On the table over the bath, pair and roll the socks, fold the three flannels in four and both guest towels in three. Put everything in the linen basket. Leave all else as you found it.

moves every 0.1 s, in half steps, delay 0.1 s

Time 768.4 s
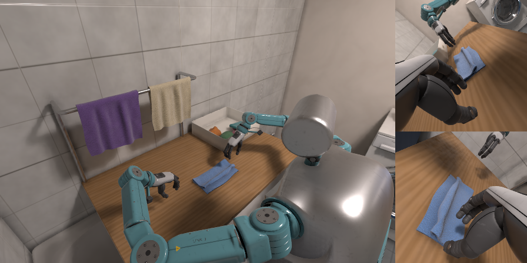C531 R546665464497600499414497448046t515516624i521577625m504578625e638625478 L469661397516597516429523433036t515479624i521428625m504428625e471627312

R486500472500532500500
R484500474499534501500
R484500474499534501500
R486500475500534500500
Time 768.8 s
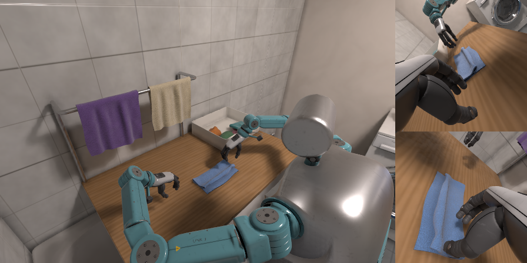C531 R543665458497600499404497471046t515516624i521577625m504578625e637624479 L469661397516597516429523433036t515479624i521428625m504428625e471628312

R486500478500534500500
R486500478500532500500
R484500479500532500500
R484500479500534500500
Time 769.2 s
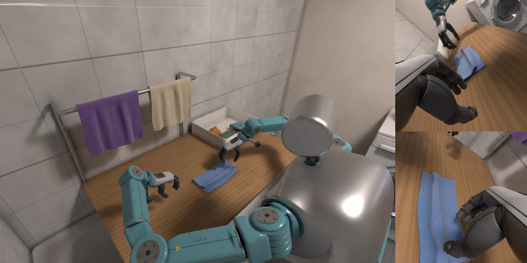C531 R540665453497600500400497495046t515516624i521577625m504578625e633624479 L469661397516597516429523433036t515479624i521428625m504428625e471628312

R484500479500534500500
R483502481500534500500
R483504481500534500500e459498496
R483506481500534500500
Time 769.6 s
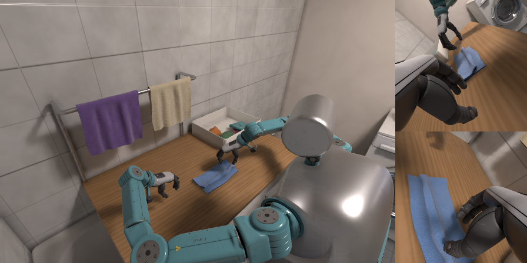C531 R536665449497600501402497520046t515516624i521577625m504578625e625624478 L469661397516597516429523433036t515479624i521428625m504428625e471627312

R483508481500534500500
R481510482499532499500
R484512485499532499500
R487514485500534500500
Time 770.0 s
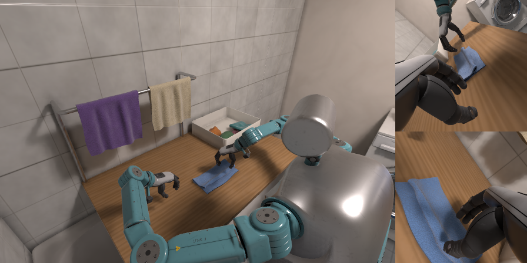C531 R532667445498600501410498544046t515516624i521577625m504578625e615626476 L469661397516597516429523433036t515479624i521428625m504428625e471627312

R488516487500534500500
R491516490500532500500
R493520493501532499500e463508485
R496526496501530499500e468510485
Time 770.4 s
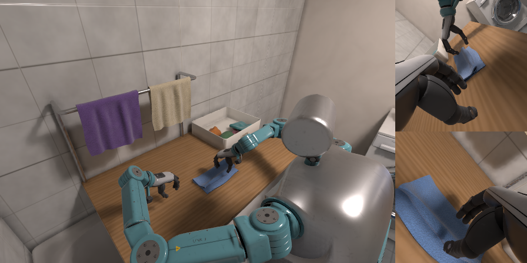C531 R530670443498600501424498565046t515516624i521577625m504578625e606628473 L469661397516597516429523433036t515479624i521428625m504428625e471628312

R499536499500520500500e482518489
R500544500500510500500
R500538500500504500500
R500526500500502500500
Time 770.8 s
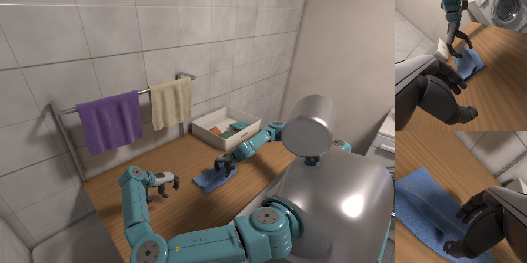C531 R530678442499600501433498574046t515516624i521577625m504578625e604633471 L469661397516597516429523433036t515479624i521428625m504428625e470628312

R500514500
R500506500
hold
hold
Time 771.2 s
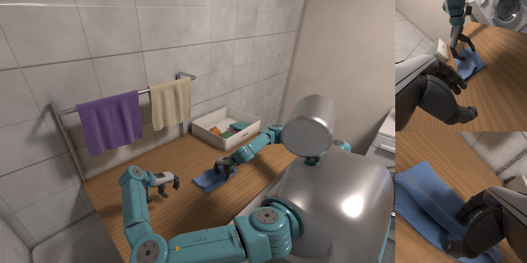C531 R530681442499600501433498575046t515516624i521577625m504578625e604634470 L469661397516597516429523433036t515479624i521428625m504428625e470628312

Rt500504500i500497500m500498500
Rt500506500i500495500m500496500
Rm500496500
Rt500504500i500495500m500496500
Rt500504500i500495500m500496500
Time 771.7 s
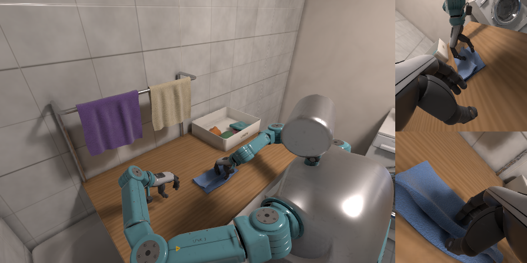C531 R530681442499600501433498574036t515522624i521572625m504573625e604634471 L469661397516597516429523433036t515479624i521428625m504428625e470628312

Ri500495500m500496500
Rt500504500i500495500m500496500
Rt500504500i500495500m500496500
Rt500504500i500495500m500496500
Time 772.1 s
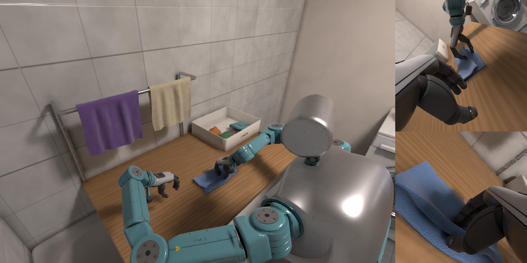C531 R530681442499600501433498574026t515526624i521566625m504568625e604634471 L469661397516597516429523433036t515479624i521428625m504428625e470628312

Rt500504500i500495500m500496500
Rt500504500i500495500m500495500
Rt500504500i500495500m500495500
Rt500504500i500494500m500495500
